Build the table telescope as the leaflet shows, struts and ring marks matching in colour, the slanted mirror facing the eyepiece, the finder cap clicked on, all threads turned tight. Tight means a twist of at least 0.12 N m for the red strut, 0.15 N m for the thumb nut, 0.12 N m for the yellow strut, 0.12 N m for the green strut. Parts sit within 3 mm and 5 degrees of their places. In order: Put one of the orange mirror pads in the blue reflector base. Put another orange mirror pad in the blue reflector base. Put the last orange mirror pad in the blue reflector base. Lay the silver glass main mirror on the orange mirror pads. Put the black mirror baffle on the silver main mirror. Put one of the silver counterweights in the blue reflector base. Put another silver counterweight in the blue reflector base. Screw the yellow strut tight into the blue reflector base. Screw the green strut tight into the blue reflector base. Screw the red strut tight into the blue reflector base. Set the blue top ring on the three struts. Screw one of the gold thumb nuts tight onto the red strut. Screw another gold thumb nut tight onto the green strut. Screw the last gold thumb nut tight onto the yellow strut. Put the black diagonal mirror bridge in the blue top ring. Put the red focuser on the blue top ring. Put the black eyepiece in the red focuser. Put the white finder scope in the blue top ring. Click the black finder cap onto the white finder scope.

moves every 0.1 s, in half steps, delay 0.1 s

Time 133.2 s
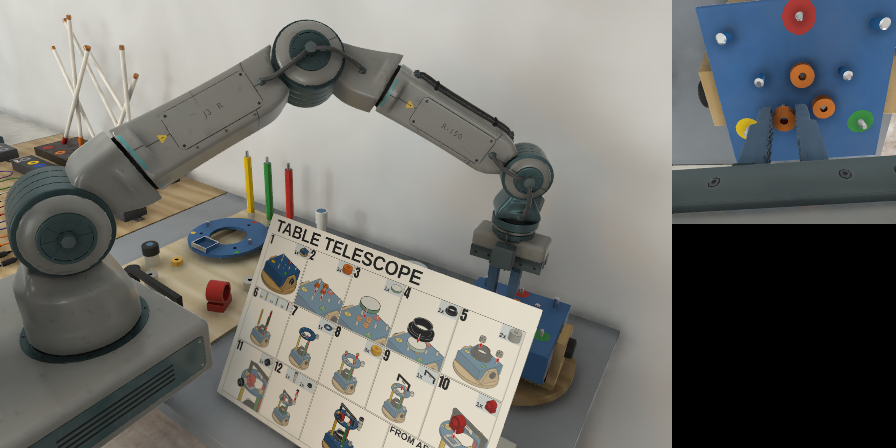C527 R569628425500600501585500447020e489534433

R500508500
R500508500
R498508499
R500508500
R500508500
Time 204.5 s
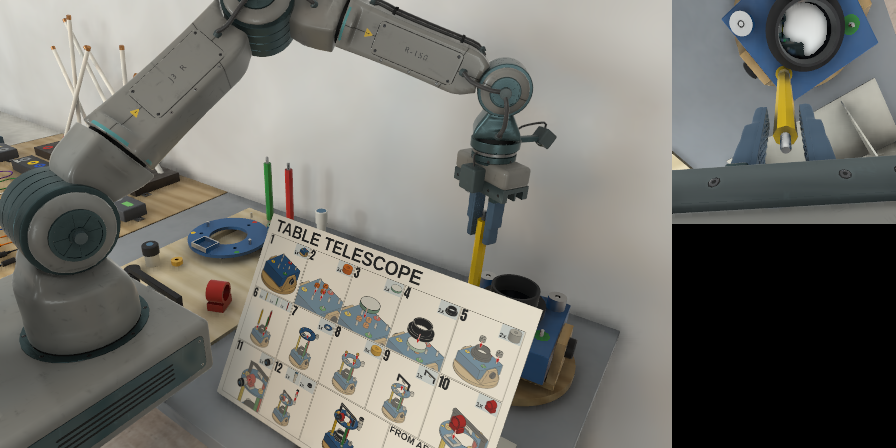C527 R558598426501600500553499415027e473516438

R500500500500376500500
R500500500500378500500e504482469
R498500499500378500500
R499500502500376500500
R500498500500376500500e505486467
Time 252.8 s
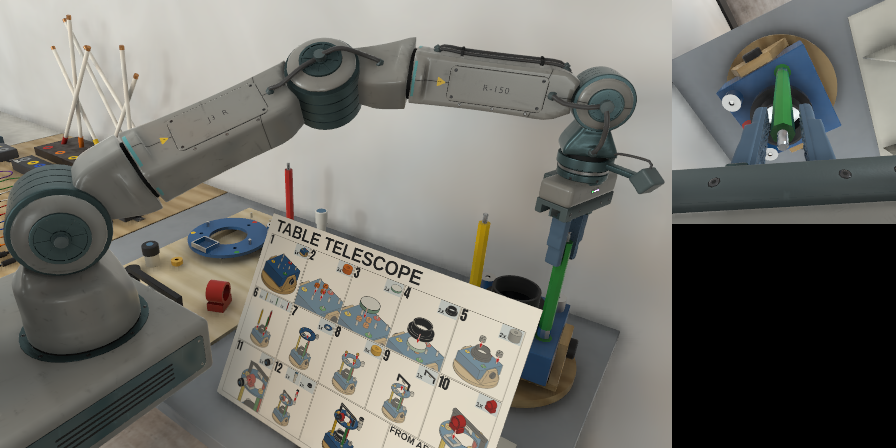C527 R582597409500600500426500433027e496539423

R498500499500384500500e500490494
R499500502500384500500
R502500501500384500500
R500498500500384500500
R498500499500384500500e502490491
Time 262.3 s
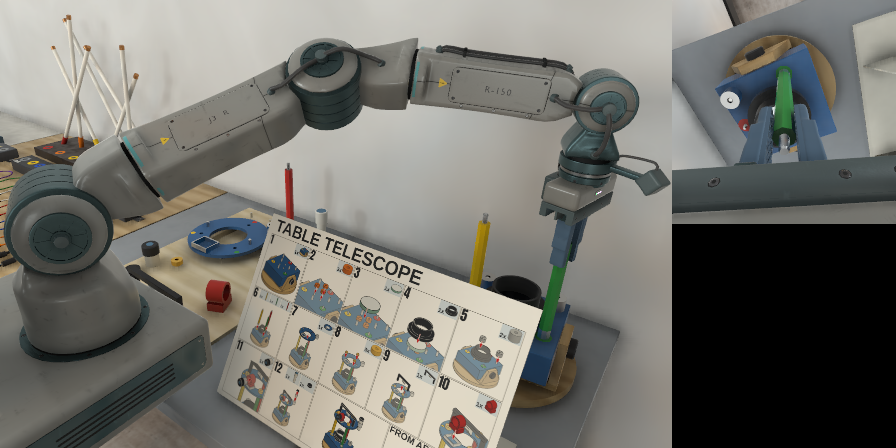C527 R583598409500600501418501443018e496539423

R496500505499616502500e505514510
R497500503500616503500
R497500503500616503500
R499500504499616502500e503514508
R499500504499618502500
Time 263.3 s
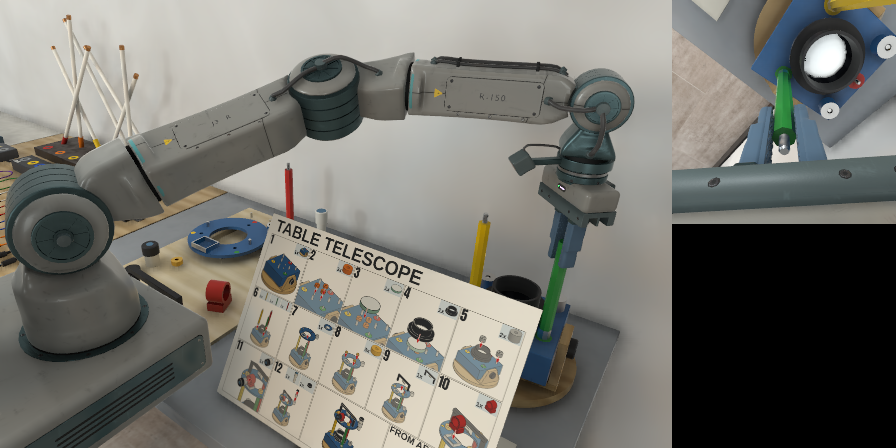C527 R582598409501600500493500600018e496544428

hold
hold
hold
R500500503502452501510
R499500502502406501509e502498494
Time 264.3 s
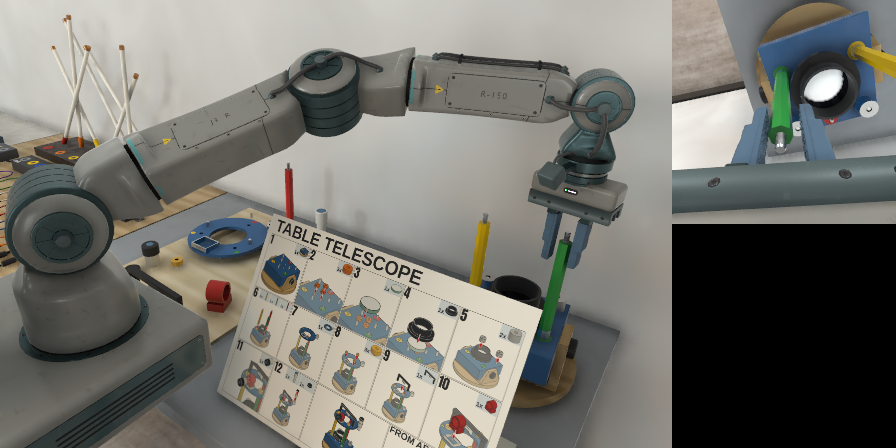C527 R582598409500600500420500560027e496542426

R500498500502382501500
R499500502502382501500
R500500500500384500500
R498500499500384500500e498492496
R500498500500384500500
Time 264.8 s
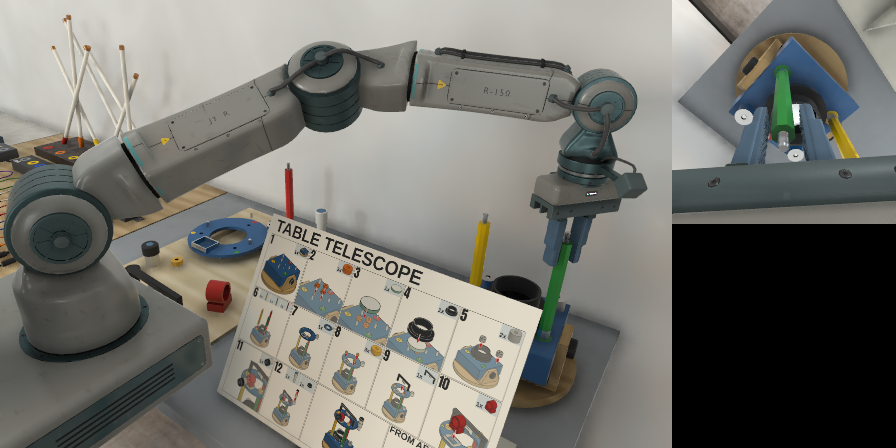C527 R583598409500600500408500460027e496540424

R500500500500384500500
R500500500500384500500
R500500500500384500500e500490494
R500500500502384501500
R500500500502384501500
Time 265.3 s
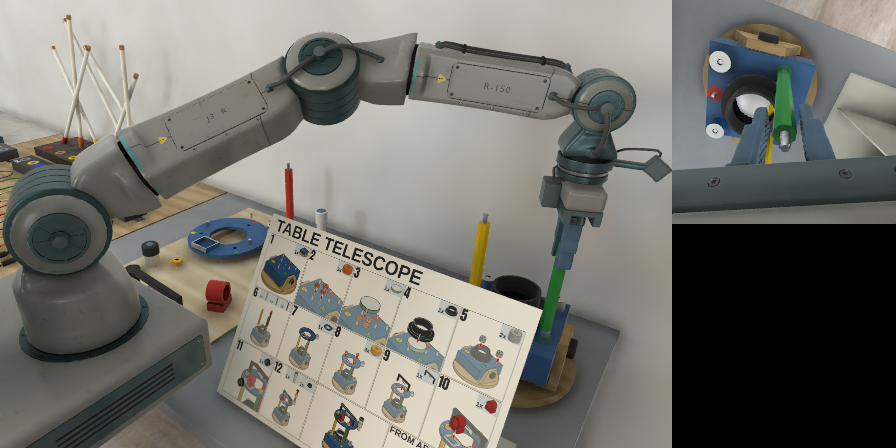C527 R583598409500600499490499401027e496537422

R498498499500384500500
R498498499500384500500e497488492
R499500502500382500500
R502500501500382500500
R500498500500384500500
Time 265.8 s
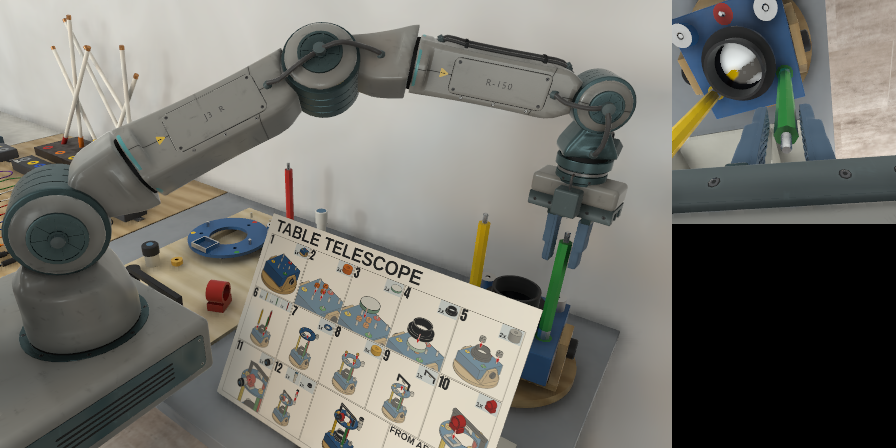C527 R583598409501600500582499443027e495534419

R498500499502384501500e499492489
R500500500502384501500
R502500501501384498500
R500498500501392498500
R497500500500430500500
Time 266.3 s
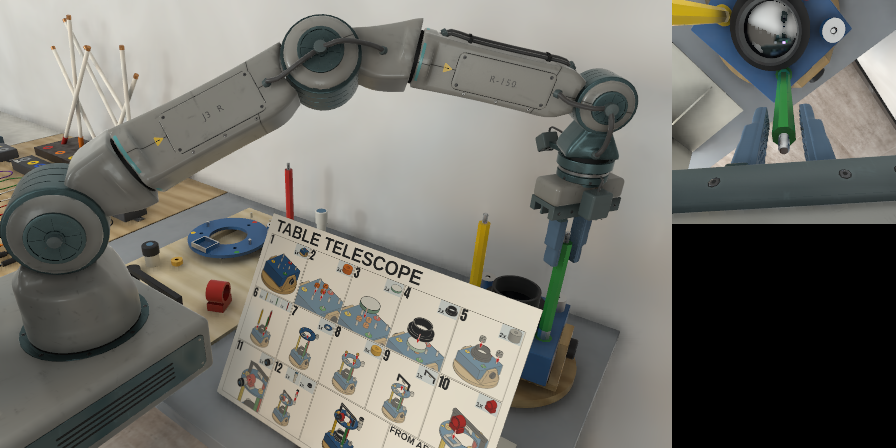C527 R583598409501600500591499542027e495531415

hold
R502500501500496500500
hold
hold
R500500500500500500481
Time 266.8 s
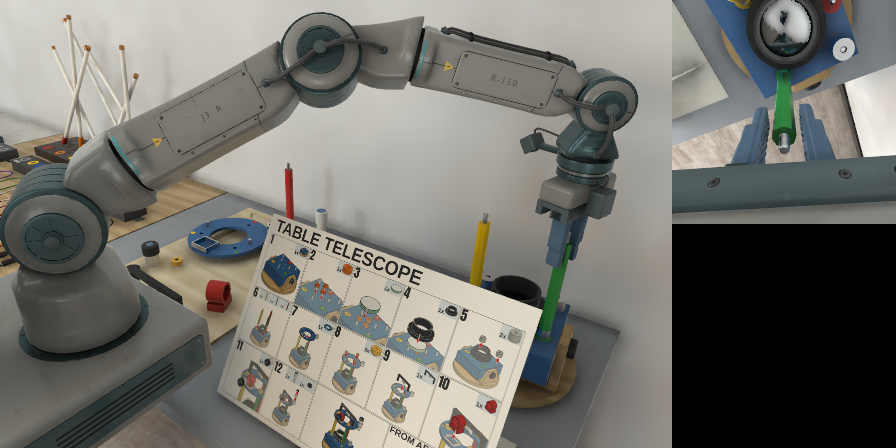C527 R583598409501600500580499560027e495530414

hold
hold
hold
R500500500500508500500
R500500500500546500500
R500500500500586500500e500510516
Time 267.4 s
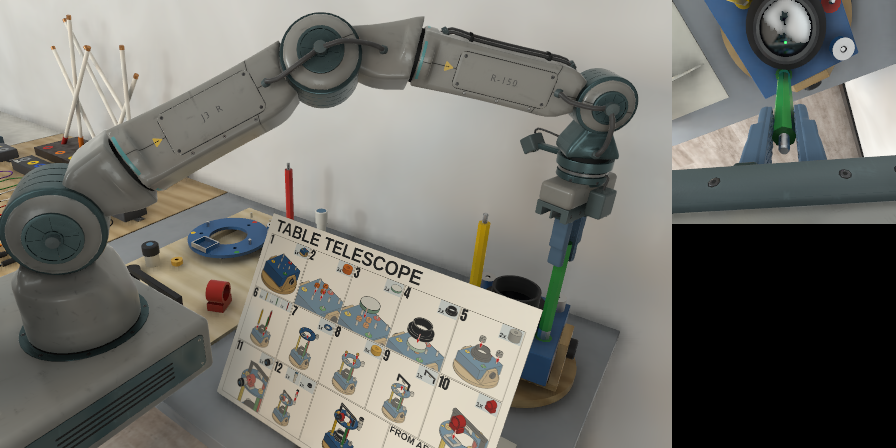C527 R583598409501600500581499559018e495530414

R500500500500608500500
R498500499499612502500
R498500499499612502500
R498500499499612502500
R498500499499612502500e501516517
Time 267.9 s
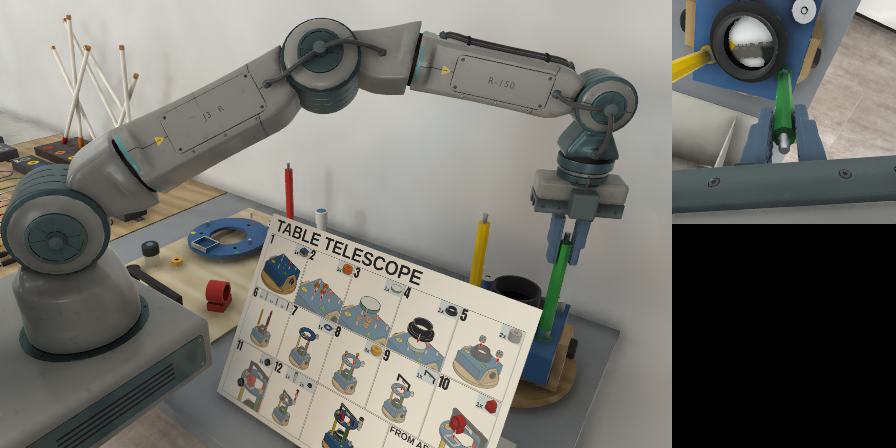C527 R583598409501600500596499473018e495532417

R496500499499612502500
R496500499499612502500
R496500499499612502500
R496500499499612502500
R496500499497612503500e502520513
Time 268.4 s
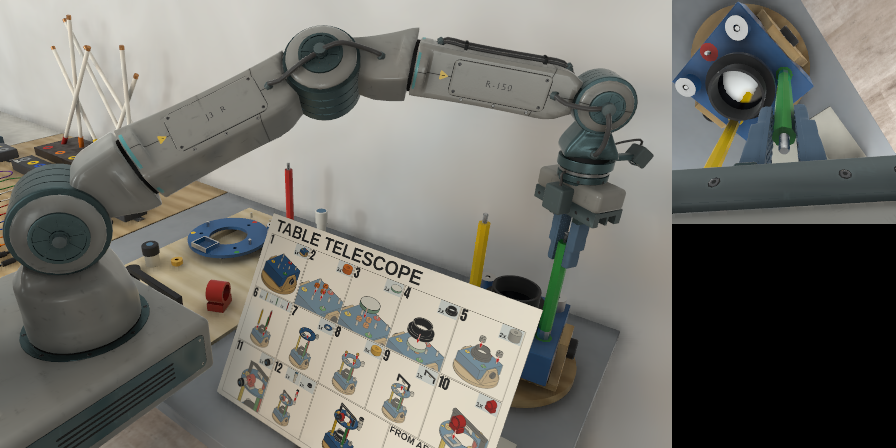C527 R583598409501600500527500404018e495535421

R494500500497612503500
R494500500499612502500
R496500502499612502500
R496500502497612503500
R496500502499612502500e505516510
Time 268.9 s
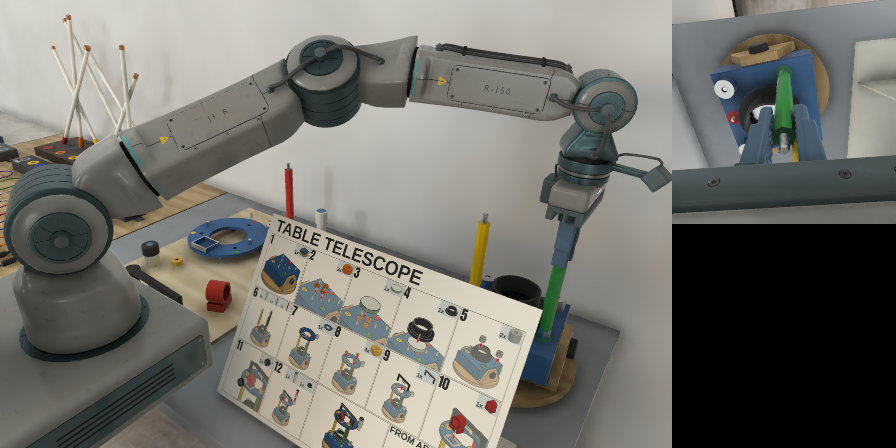C527 R583598409500600500432500426018e496538423

R496500502499612502500
R496500502499612502500
R497500503499606502500
R497500503500582503500
R497500503500554503500e504512501
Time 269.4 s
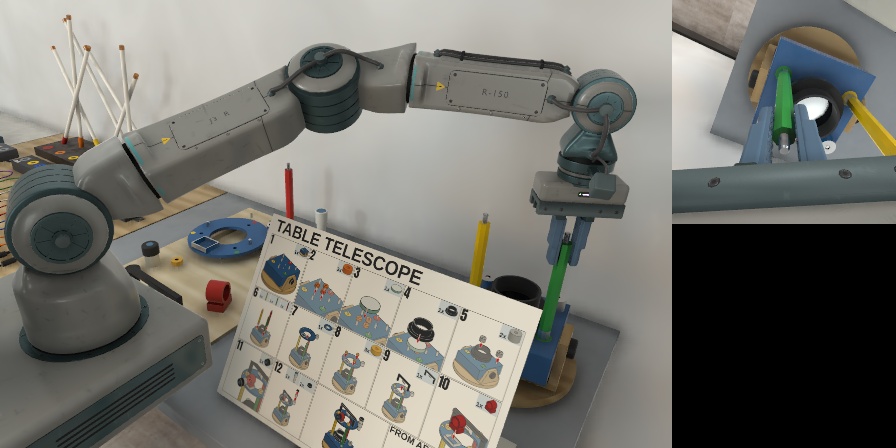C527 R583598409500600500402500518018e496541425

R497500503500538503500
R497500503500534503500
R499500502500534503500
R499500502500534503500
R499500502500534503500
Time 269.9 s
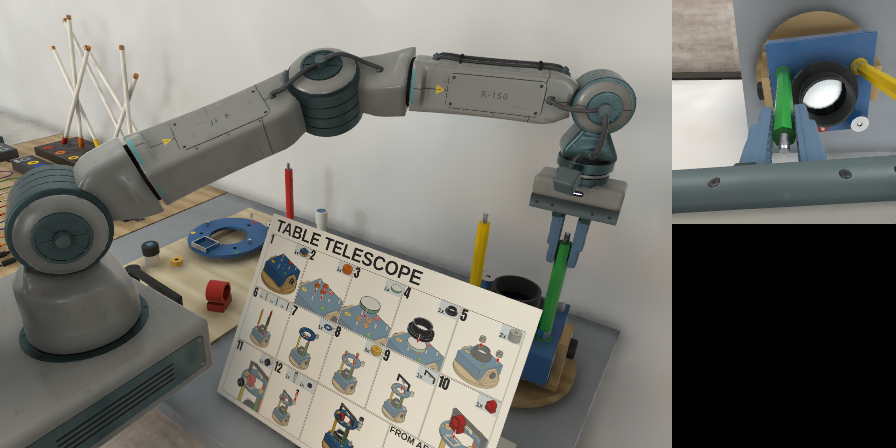C527 R583598409500600500417500555018e496542426

R499500502500536503500
R499500502500536503500
R499500502500534503500
R499500502500534503500
R499500502500534503500
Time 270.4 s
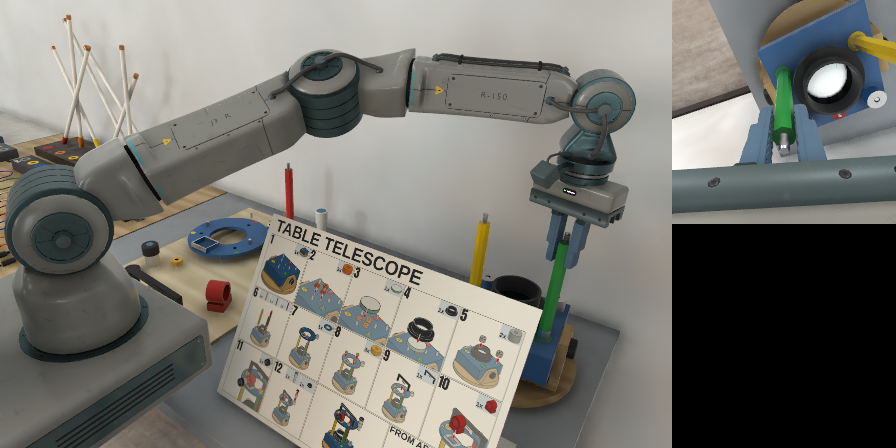C527 R583598409500600500438500579018e496543426

R499500502500536503500e503510500
R499500502500536503500
R499500502502534501500
R499500502502534501500
R500500503502534501500
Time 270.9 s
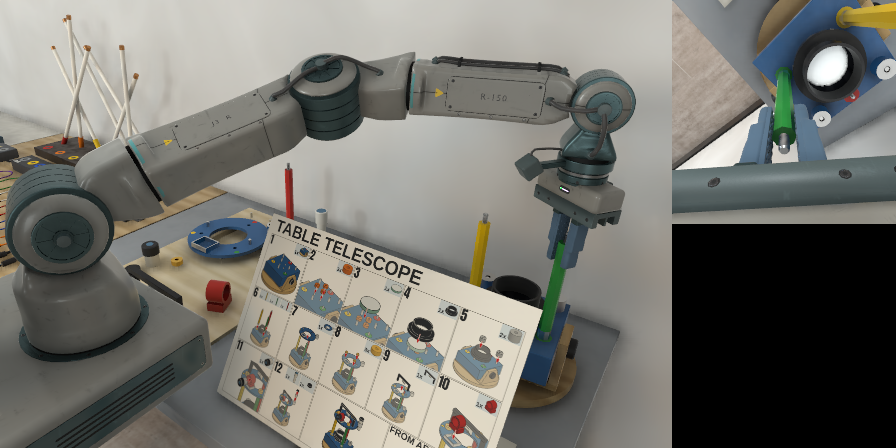C527 R582598409500600500467500594018e496544427

R499500502502536501500
R499500502502536501500
R499500502502534501500
R499500502502526501500
R500500500500494500500
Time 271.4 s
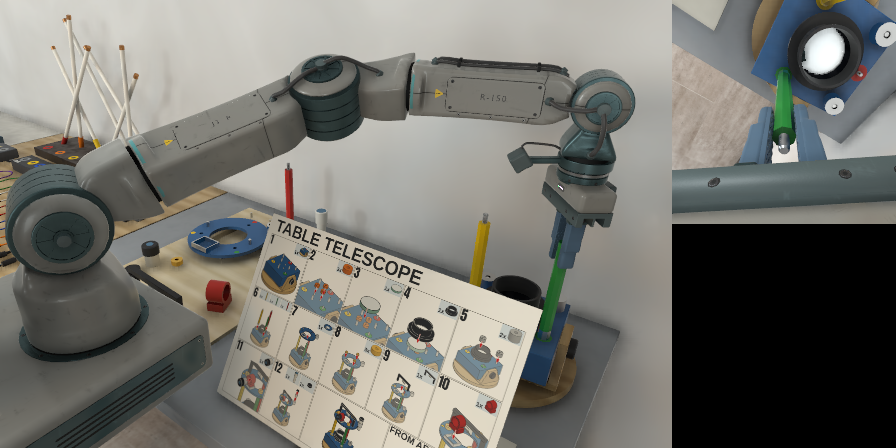C527 R582598409500600500498500600018e496544427

hold
hold
hold
hold
R500500500500510500500
R500500500500518500500
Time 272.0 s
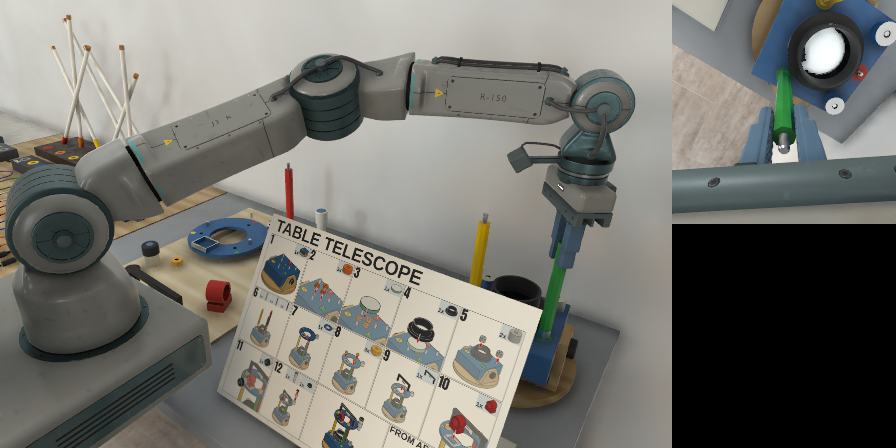C527 R582598409500600500496500600018e496544427

R500500500500514500500
hold
hold
R500500500500502500518
hold
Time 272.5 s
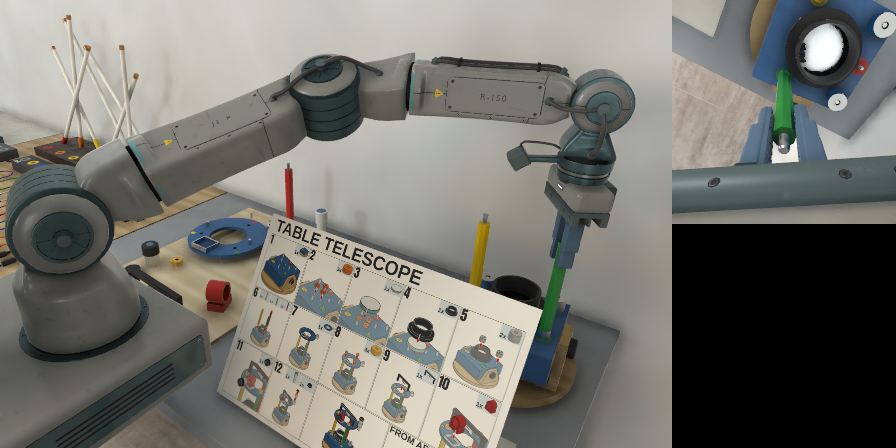C527 R582598409500600500503500600018e496544427

hold
hold
R500494500
R500472500
R499446502
R495426512
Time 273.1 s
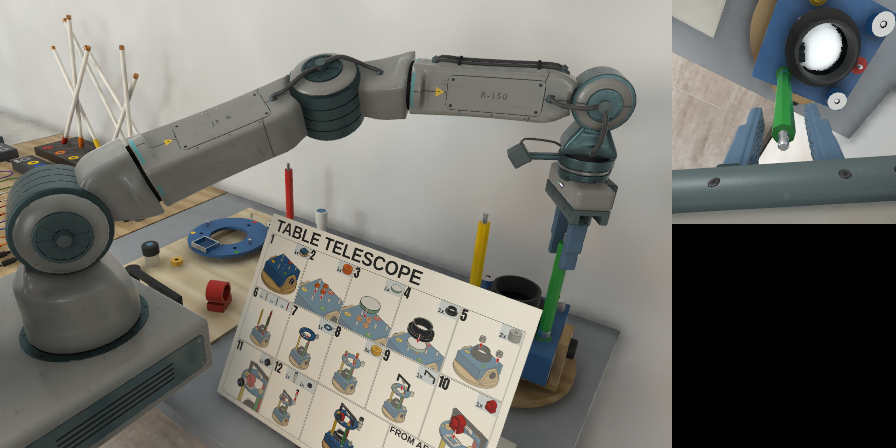C527 R583596409500600500504500600036e496543427

R485424526500498500500
R462446552500488500500e464466543
R440470575500476500500e443464580
R428486585500460500500e428462591
R423490581500448500500e422460583
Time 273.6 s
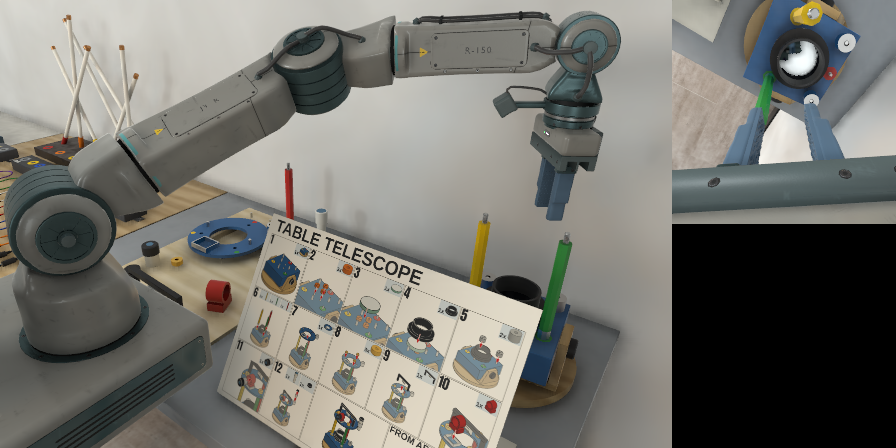C527 R575581419500600500496500600036e489535433

R421492577500442500500
R420494579500442500500
R418494577499442502500
R417496576500442503500
R418496575502442501500e417468536
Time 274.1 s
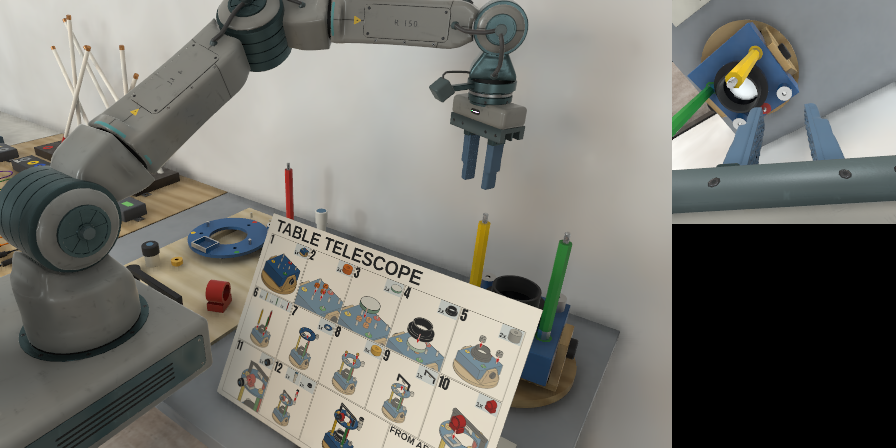C527 R554579440501600500448500585036e467524452

R418496575500442500500
R417496576500442500500
R417496576499442502500
R417496573499442502500
R417498573502442501500e425476506
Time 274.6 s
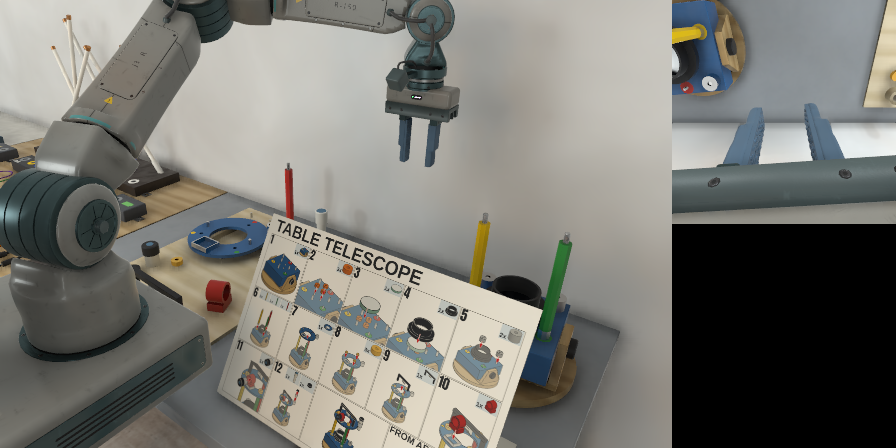C527 R533578460500600500411500547036e445515459

R417498573502444501500
R415498572500444500500
R415498572500442500500
R415498572502442501500
R415498572502442501500
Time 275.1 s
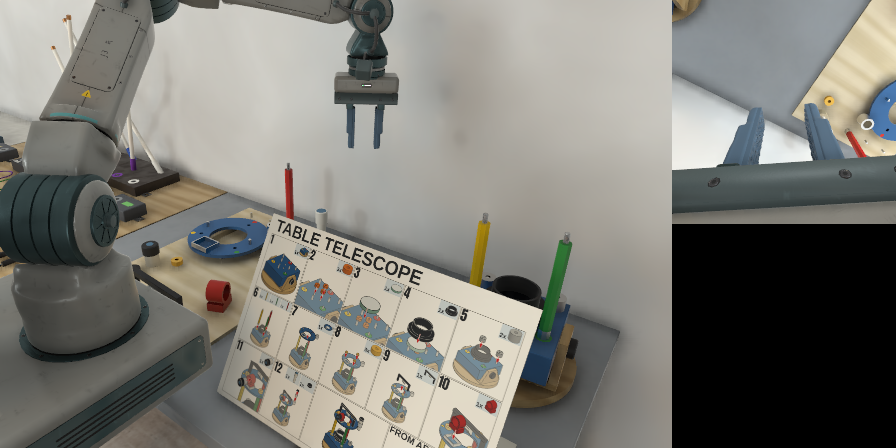C527 R510578479500600500400500495036e426508458

R415498572500442500500e447488493
R414500571500442500500e450492496
R414500571499444502500
R414500571500444503500
R414500568502442501500
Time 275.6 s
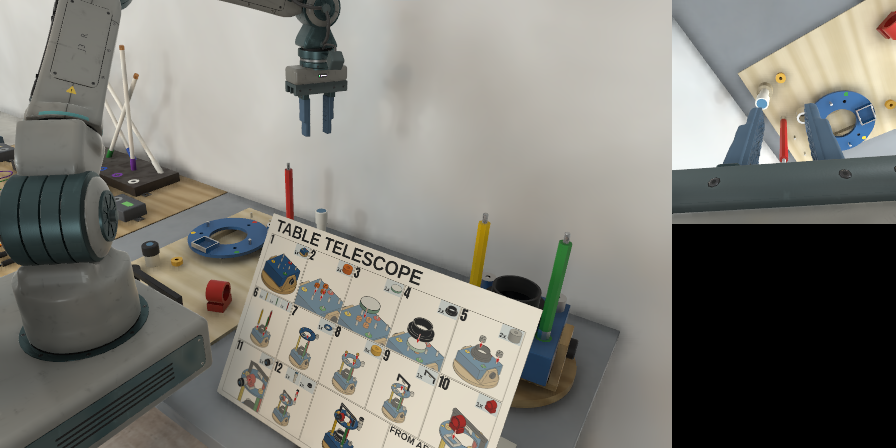C527 R488578498499600500416500445036e412504456

R412500569502442501500
R411498568500442500500e469502499
R414500568500442500500e469508505
R412502567502442501500
R411500565502442501500
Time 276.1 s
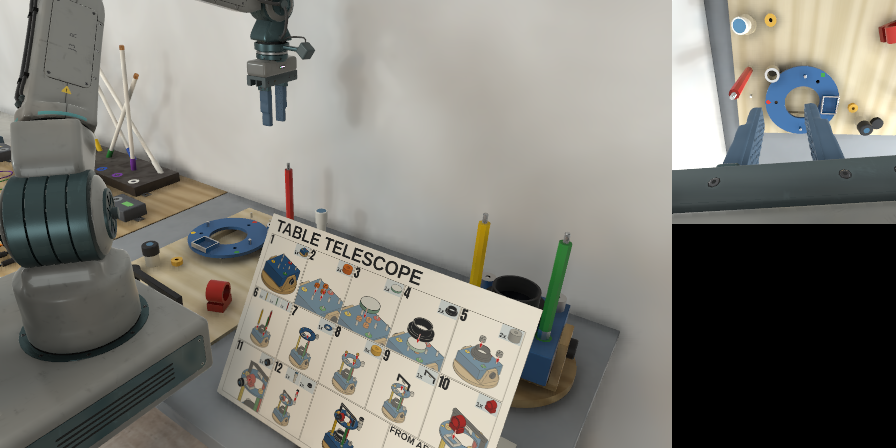C527 R464578517499600500456500410036e404504455

R411500565500444500500
R409502567500444500500
R409504564502442501500
R409502561502442501500e480524520
R409500561502442501500e479530524
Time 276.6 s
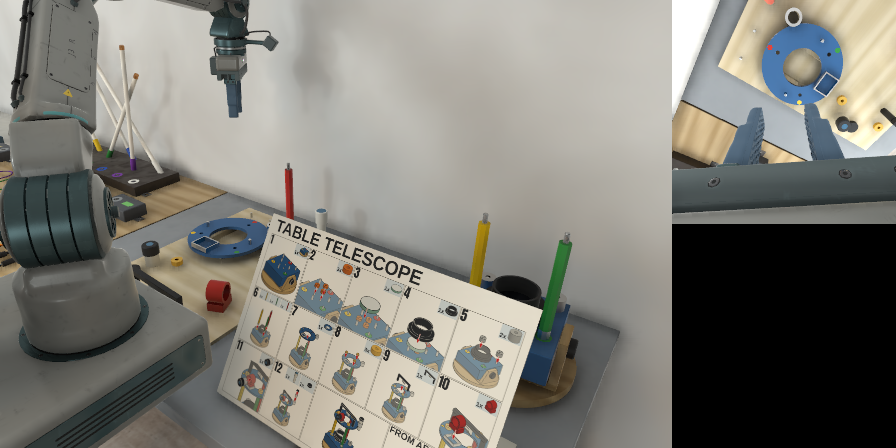C527 R440578534499600500507500400036e399507458

R406504561500442500500
R406504558500442500500
R404504554502442501500
R403504550502444501500
R405508539500456500500
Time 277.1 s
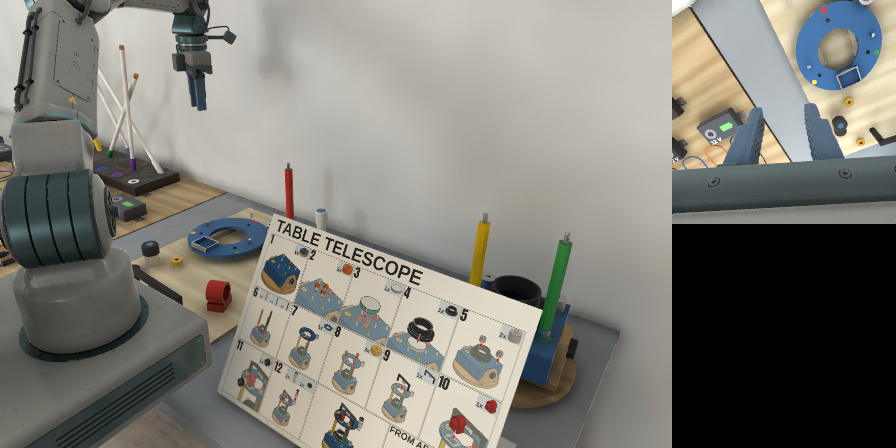C527 R416578549500600500557500418036e395516465

R410508527500468500500
R427508507502482501500
R450506493
R475502489
R491500495
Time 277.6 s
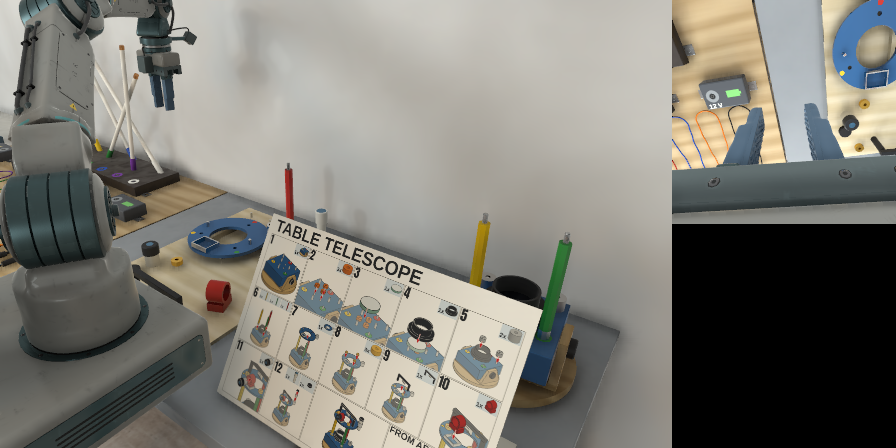C527 R395581555499600500576500435036e389522467

hold
hold
B499500500
B493500500
B481500500
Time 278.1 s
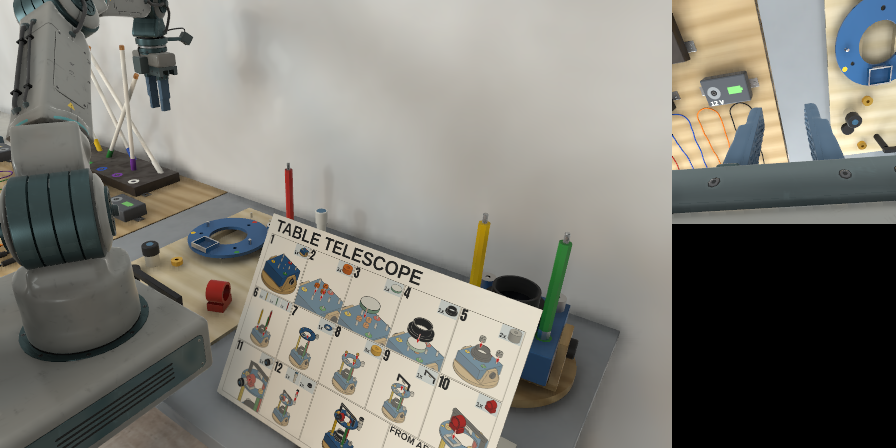C527 R394581554499600500576501435036e389521466

B466500500
B454500500
R498498496 B445500500
B439500500
B436500499
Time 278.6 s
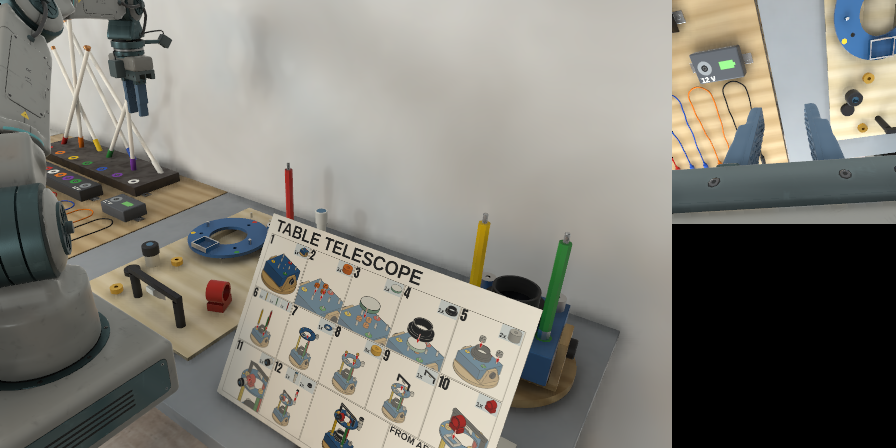C527 R383581539499600500576501435036e378521452

B438500499
B443500499
B451500500
B461500500
B474500500
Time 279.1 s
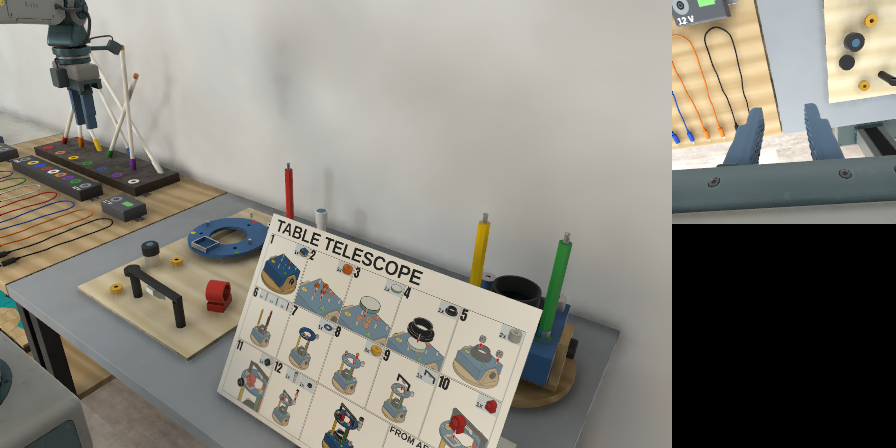C527 R364581514499600500576501435036e359521427

hold
B499500496
B501500488
B500500477
R501498498 B500500467
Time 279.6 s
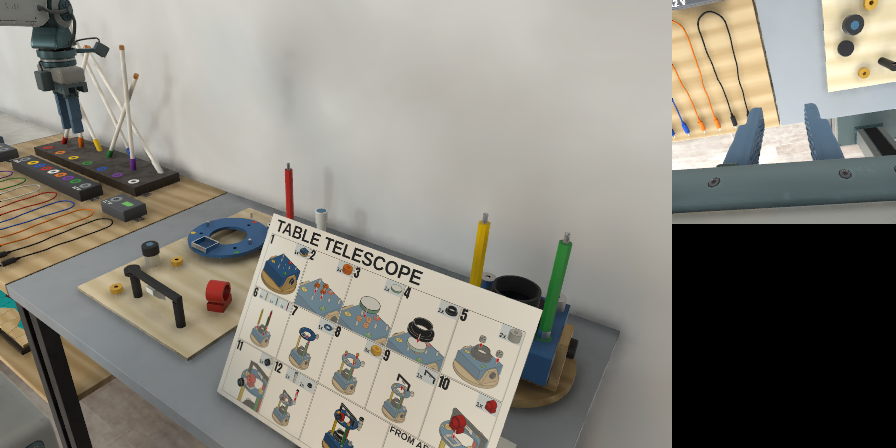C527 R363581510499600500575500434036e356521422

B500500458
R504500501 B500500450
B500500443
B500500436
R503500499 B500500430
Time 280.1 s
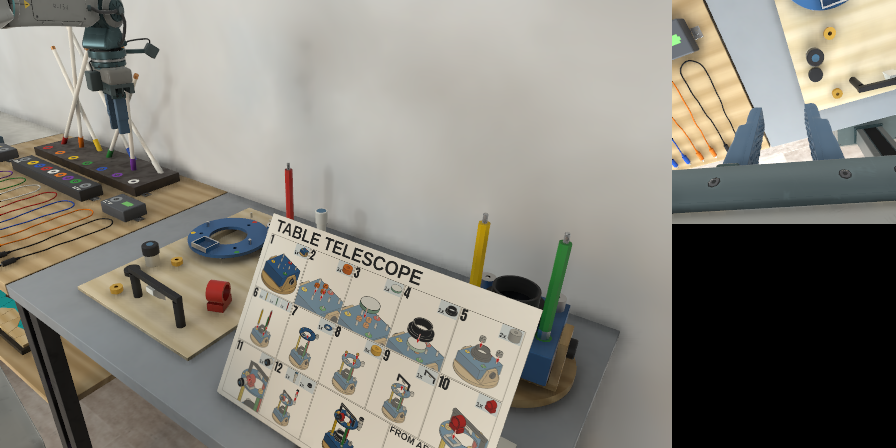C527 R390580508499600500564501423036e370521423

R503500499500502500500 B500500424
B500500421
R501500498 B500500417
B500500416
B500500414
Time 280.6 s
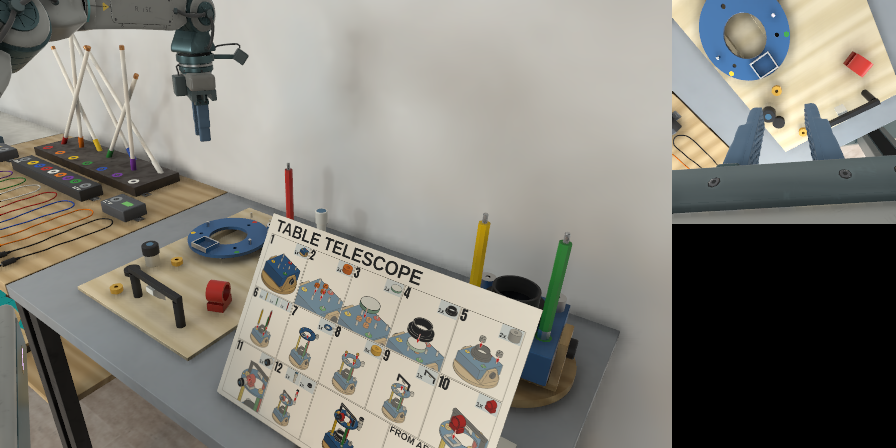C527 R437581497499600500540500408036e395521420

B500500415
B500500416
B500500419
B500500423
B500500428
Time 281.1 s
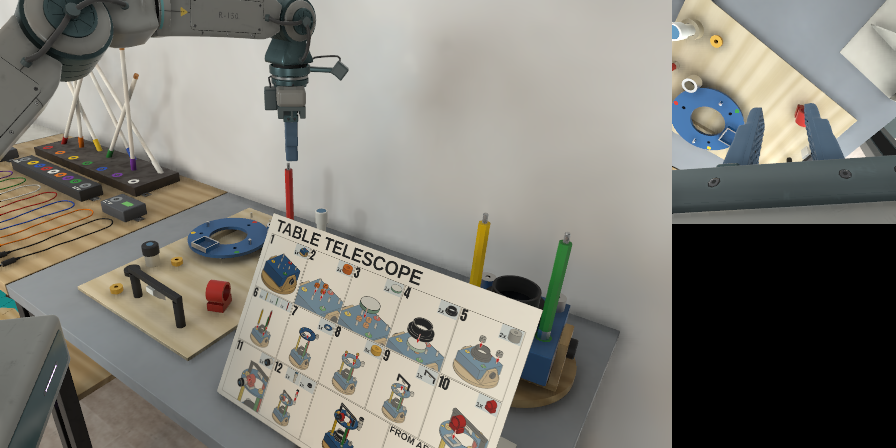C527 R483581469499600500510501401036e419521409

B500500434
B500500441
B500500449
R499500502 B500500457
B500500465
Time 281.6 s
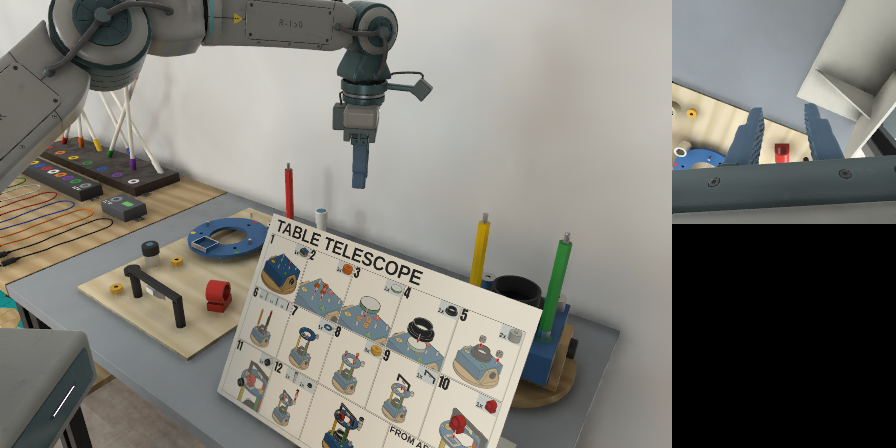C527 R511581439500600501487501401036e435521395

B500500474
B500500484
R497498503500498500500
B503500505
R498500501 B510500517
